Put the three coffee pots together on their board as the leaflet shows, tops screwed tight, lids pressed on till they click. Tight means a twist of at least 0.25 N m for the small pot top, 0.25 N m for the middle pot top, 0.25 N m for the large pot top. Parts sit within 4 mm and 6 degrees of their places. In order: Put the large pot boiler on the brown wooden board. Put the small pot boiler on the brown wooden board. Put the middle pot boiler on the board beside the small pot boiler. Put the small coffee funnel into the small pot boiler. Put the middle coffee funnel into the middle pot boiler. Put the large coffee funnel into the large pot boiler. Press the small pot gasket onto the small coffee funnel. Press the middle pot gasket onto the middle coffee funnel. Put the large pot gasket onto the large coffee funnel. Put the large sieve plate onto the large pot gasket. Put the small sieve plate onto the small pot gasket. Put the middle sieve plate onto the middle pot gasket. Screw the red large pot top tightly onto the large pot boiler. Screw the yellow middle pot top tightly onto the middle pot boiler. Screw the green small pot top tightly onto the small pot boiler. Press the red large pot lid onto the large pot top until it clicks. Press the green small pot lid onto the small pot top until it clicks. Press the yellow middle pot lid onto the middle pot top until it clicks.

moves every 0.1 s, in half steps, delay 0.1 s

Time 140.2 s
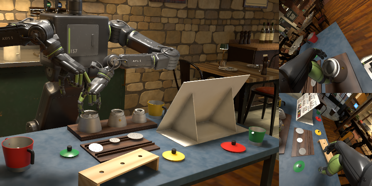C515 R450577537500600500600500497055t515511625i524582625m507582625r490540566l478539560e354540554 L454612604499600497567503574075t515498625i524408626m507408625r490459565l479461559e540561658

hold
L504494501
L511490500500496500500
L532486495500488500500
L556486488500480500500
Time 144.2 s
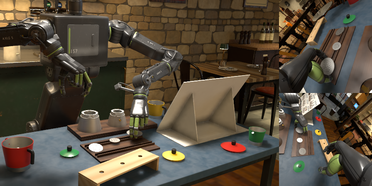C515 R450577537500600500600500497055t515511625i524582625m507582625r490540566l478539560e354540554 L502628591500600497509503600063t515492624i524414625m506414625r490460563l479461557e546565679

L439424519500528500500
L424424524500534500500
L413432526502538501500
L403450528502540501500
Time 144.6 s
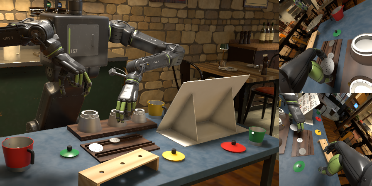C515 R450577537500600500600500497055t515511625i524582625m507582625r490540566l478539560e354540554 L488614595500600497529503596063t515492624i524414625m506414625r490460563l479461557e548559677

L396468530502540501500e488486448
L393486531501538503500e478496440
L396496530499534502500
L414506527500528500500
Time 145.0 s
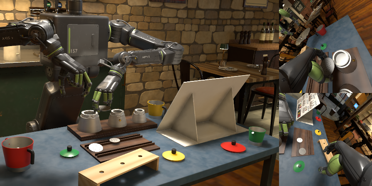C515 R450577537500600500600500497055t515511625i524582625m507582625r490540566l478539560e354540554 L466608601499600498556502583063t515492624i524414625m506414625r490460563l479461557e545556666

L441510520500520500500
L467510513499512502500
L486508508
L499504504
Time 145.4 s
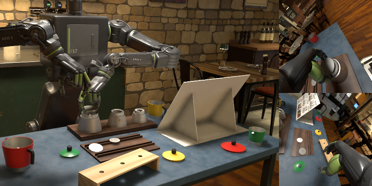C515 R450577537500600500600500497055t515511625i524582625m507582625r490540566l478539560e354540554 L454611604498600498566503575063t515492624i524414625m506414625r490460563l479461557e540559657

hold
L499498502500500500500
L499498502
hold
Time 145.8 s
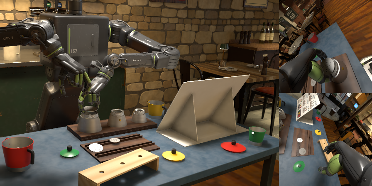C515 R450577537500600500600500497055t515511625i524582625m507582625r490540566l478539560e354540554 L454611604498600498566503575063t515492624i524414625m506414625r490460563l479461557e540560657

hold
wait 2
L500500504498500499500
L499502504496500499500
L499502504496500499500
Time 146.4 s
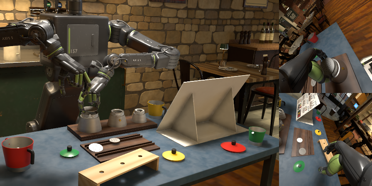C515 R450577537500600500600500497055t515511625i524582625m507582625r490540566l478539560e354540554 L454611604498600497566503575063t515492624i524414625m506414625r490460563l479461557e540560658

L500502504
L500504504498500499500
hold
L501502503t500498500
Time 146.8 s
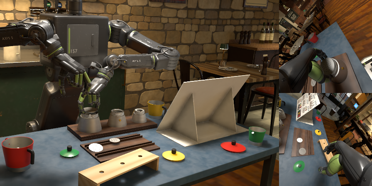C515 R450577537500600500600500497055t515511625i524582625m507582625r490540566l478539560e354540554 L454612604499600496566504575063t515492624i524414625m506414625r490460563l479461557e540561658

Lt500499500i500501500m500501500
L501500503500502500500t500501500i500499500m500499500
L499498504t500503500i500496500m500496500
L499496502t500505500i500494500m500494500
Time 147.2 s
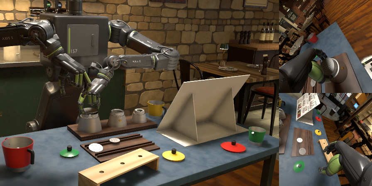C515 R450577537500600500600500497055t515511625i524582625m507582625r490540566l478539560e354540554 L454613604499600496567504574064t515493624i524413625m506413625r490460563l479461557e540562658

L499494502t500506500i500496500r500500501l500500501
L501494503t500504500i500498500r500500502l500500502
hold
Lr500500502l500500502
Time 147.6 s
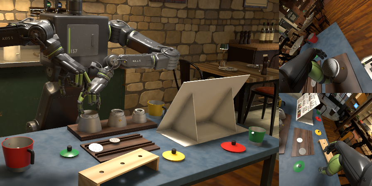C515 R450577537500600500600500497055t515511625i524582625m507582625r490540566l478539560e354540554 L454612604499600496567504574075t515498624i524409626m506408625r490460564l479461558e540561658

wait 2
Re498486499
Re498474499
Re499468502
Re499468502
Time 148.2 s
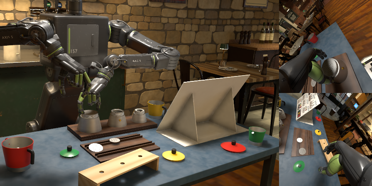C515 R450577537500600500600500497055t515511625i524582625m507582625r490540566l478539560e354537554 L454612604499600496567504574075t515498624i524408626m506408625r490460566l478461559e540561658

Re499472502
Re501466503
Re501464503
Re504470501
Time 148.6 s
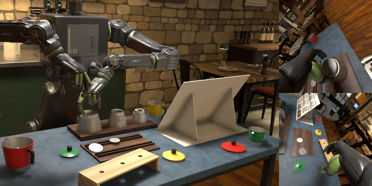C515 R450577537500600500600500497055t515511625i524582625m507582625r490540566l478539560e353530555 L454612604499600496567504574075t515498624i524408626m506408625r490460566l478461559e540561658

Re506466502
Re505464504
Re507464505
Re509462506
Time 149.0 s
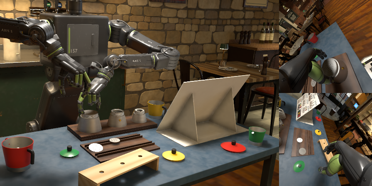C515 R450577537500600500600500497055t515511625i524582625m507582625r490540566l478539560e353523555 L454612604499600496567504574075t515498624i524408626m506408625r490460566l478461559e540561658

Re509464506
Re513462505
Re514458508
hold
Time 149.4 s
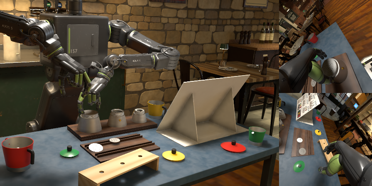C515 R450577537500600500600500497055t515511625i524582625m507582625r490540566l478539560e355515557 L454612604499600496567504574075t515498624i524408626m506408625r490460566l478461559e540561658

hold
hold
hold
hold
Re496520494
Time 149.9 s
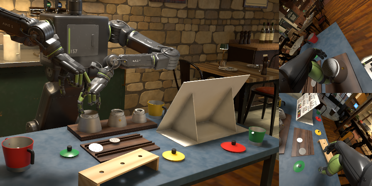C515 R450577537500600500600500497055t515511625i524582625m507582625r490540566l478539560e356511558 L454612604499600496567504574075t515498624i524408626m506408625r490460566l478461559e540561658

Re493536491
Re493540491
Re494534493
Re496532494
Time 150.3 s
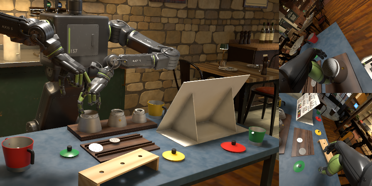C515 R450577537500600500600500497055t515511625i524582625m507582625r490540566l478539560e354517556 L454612604499600496567504574075t515498624i524408626m506408625r490460566l478461559e540561658

Re498536493
Re500534494
Re500530496
hold
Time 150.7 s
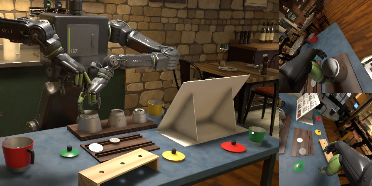C515 R450577537500600500600500497055t515511625i524582625m507582625r490540566l478539560e353526555 L454612604499600496567504574075t515498624i524408626m506408625r490460566l478461559e540561658

hold
hold
L508496497500494500500
L516494487500486500500
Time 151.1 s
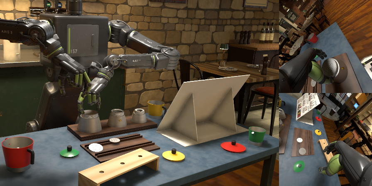C515 R450577537500600500600500497055t515511625i524582625m507582625r490540566l478539560e353527555 L455612604499600496566504575075t515498624i524408626m506408625r490460566l478461559e540561658

L534494468500468500500
L554496450500450500500t500494500i500505500m500506500
L571506435499432502500t500488500i500511500m500512500
L580520426499422502500i500511500e486528497
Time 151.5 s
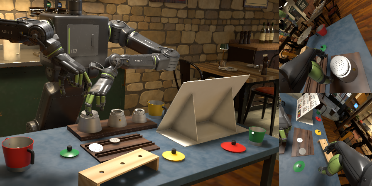C515 R450577537500600500600500497055t515511625i524582625m507582625r490540566l478539560e353527555 L463611595500600496542503591070t515496624i524411626m506411626r490460566l478461559e540563659

L580538428500420500500t500497500i500501500m500501500r500500499l500500499e475536486
L571552433498422499500t500498500i500503500m500503500r500500501l501500500e467544481
L554556450498436499500r499500500
L537550467498454499500t500498500r500500499l500500499
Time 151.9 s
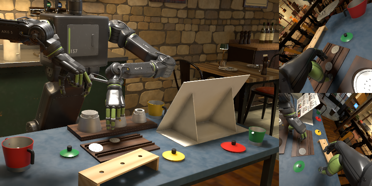C515 R450577537500600500600500497055t515511625i524582625m507582625r490540566l478539560e353526555 L480621579501600497485503599055t515488624i524418626m506418626r490460566l479461559e535570657

L520534482498474499500i500501500r499500500l500500501
L509518495498488499500t500497500i500501500m500502500r500500499l500500499
L502508501t500499500m500500499r500500501l500500501
Lm500499500
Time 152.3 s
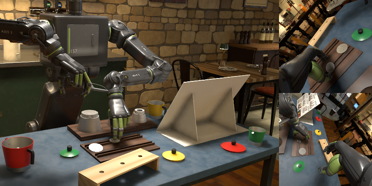C515 R450577537500600500600500497055t515511625i524582625m507582625r490540566l478539560e353526555 L484628576501600497468503595050t515486624i524421626m506421626r490460565l479461559e531576656

Lm500499500
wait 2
L501502503
L501508503
L501518503
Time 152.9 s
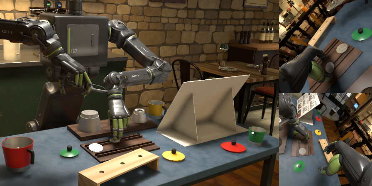C515 R450577537500600500600500497055t515511625i524582625m507582625r490540566l478539560e353526555 L484629576501600497468504595050t515486624i524421626m506420625r490460566l478461560e530577656

L499524502
L499520502
L499512502t500495500i500505500m500505500
L499504502498502499500
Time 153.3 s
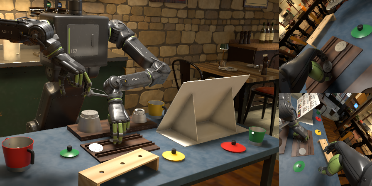C515 R450577537500600500600500497055t515511625i524582625m507582625r490540566l478539560e353526555 L484633575501600497468504595050t515486624i524421626m506420625r490460566l478461560e530579656

L499500502500504500500t500495500i500505500m500505500
L501498503500504500500t500498500i500502500m500501500
Lt500497500i500502500m500501500r500500498l501500499
Lm500501500l501500498
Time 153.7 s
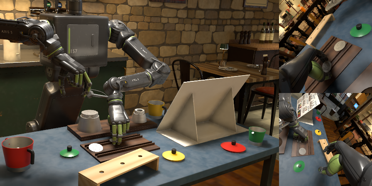C515 R450577537500600500600500497055t515511625i524582625m507582625r490540566l478539560e353526555 L483634575501600496470504595040t515481625i524426626m506425625r490460566l478461560e530579657

Li500502500m500502500r500500497
Lt500497499i500502499r500499498l500500498
Lm500502499
hold
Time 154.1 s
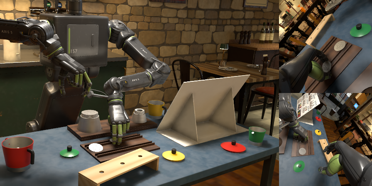C515 R450577537500600500600500497055t515511625i524582625m507582625r490540566l478539560e353526555 L484634575501600496470504595038t515481624i524428625m506426626r490459563l479461557e530579657

L501492503
L500484504500504500500t500497500m500502500
L504468517500514500500e524474510
L512452530500528500500e544458526
